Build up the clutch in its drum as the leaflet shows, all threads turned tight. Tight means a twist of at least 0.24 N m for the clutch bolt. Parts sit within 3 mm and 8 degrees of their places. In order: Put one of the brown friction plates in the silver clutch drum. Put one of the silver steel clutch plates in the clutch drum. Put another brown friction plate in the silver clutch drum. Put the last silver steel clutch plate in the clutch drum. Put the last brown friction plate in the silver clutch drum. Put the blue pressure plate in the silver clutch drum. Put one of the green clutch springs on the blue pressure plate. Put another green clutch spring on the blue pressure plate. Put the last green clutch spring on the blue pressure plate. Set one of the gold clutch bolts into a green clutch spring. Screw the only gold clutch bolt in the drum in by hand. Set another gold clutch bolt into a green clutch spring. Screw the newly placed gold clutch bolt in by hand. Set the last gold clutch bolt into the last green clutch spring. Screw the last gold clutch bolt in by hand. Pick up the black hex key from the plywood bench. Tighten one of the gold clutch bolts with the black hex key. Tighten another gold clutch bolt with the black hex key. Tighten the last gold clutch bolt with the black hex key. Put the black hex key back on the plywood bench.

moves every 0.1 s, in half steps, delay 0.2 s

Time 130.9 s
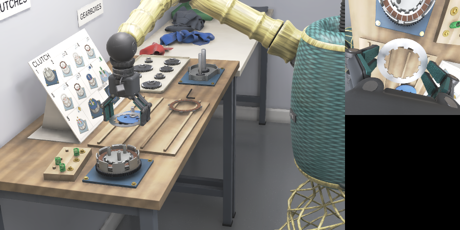C523 R461671652501600501406500535109e507591761

R483508391499502502500
R486512408499502502500
R489512435
R493510462
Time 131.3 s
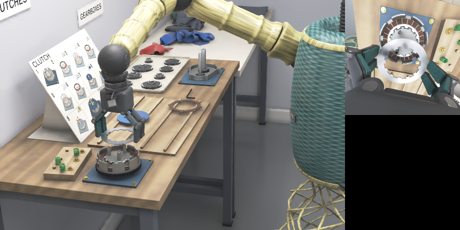C523 R457672623501600501407500537109e501593736

R495506486
hold
hold
hold
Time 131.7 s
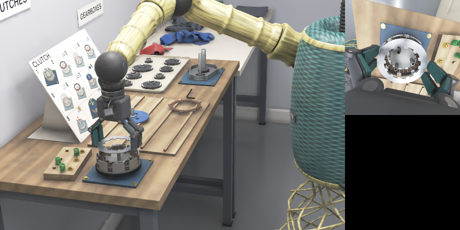C523 R456675616500600501407500537109e500595726

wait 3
R502498501
hold
hold
R500500500
hold
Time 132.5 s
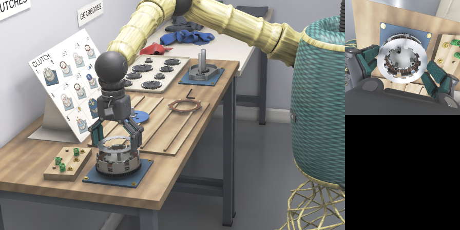C523 R456674616500600500407500537109e500595727

R500504500
R501508498
R500516497
R498524499
R500524500
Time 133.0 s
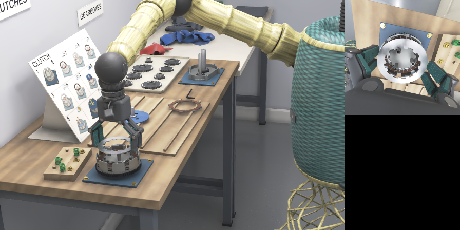C523 R456675616500600500407500537109e500595726

R500516500
hold
hold
R500500500502500501510
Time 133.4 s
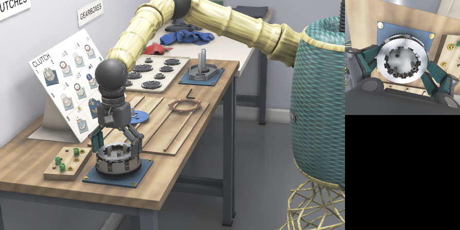C523 R456680616500600500407500537109e499597726

hold
hold
hold
hold
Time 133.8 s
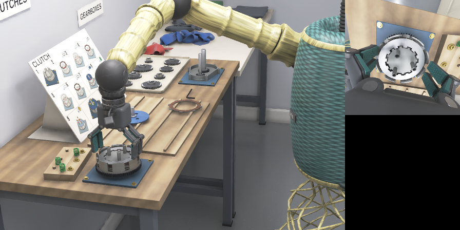C523 R456680616500600501407499537112e499597726

hold
R501486498
R503470500
R502454501
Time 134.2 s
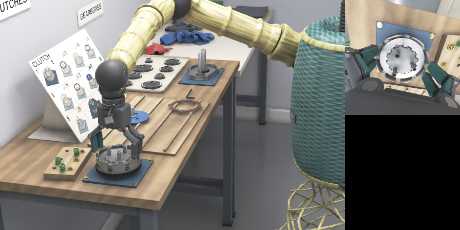C523 R456680616500600501407499537112e499597726

R500450503500500500460
R506462512500500500460
R517480527500500500460
R535486558500498500460
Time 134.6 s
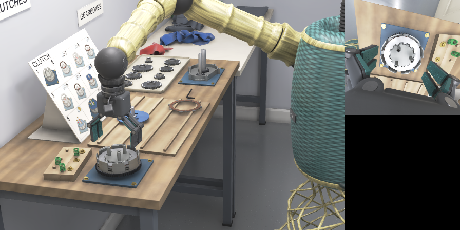C523 R456671616499600501407499537106e501594726

R550486584500496500463
R560490601500496500500
R562498605500496500500
R563502606500494500500
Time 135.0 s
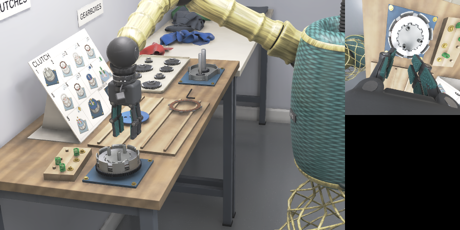C523 R465668631499600501407499536035e503589740

R565504607
R565504610501496498500
R564506609501494498500e544506612
R563508606503494500500e547512612
